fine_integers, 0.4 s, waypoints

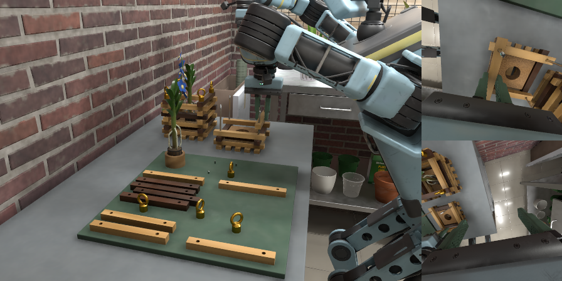R 534 -284 287, 0 0 -100, 0 -100 0, 110. L 409 -3 98, 0 1 -100, 100 1 0, 17. Base. Camera 253 1067 433, 27 -89 -36, -96 -29 0
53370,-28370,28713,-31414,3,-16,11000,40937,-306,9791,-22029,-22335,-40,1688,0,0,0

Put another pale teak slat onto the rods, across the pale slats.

53359,-28377,28672,-31415,7,-10,11000,40926,-328,7332,-22043,-22346,-28,0,-1,-6,-1
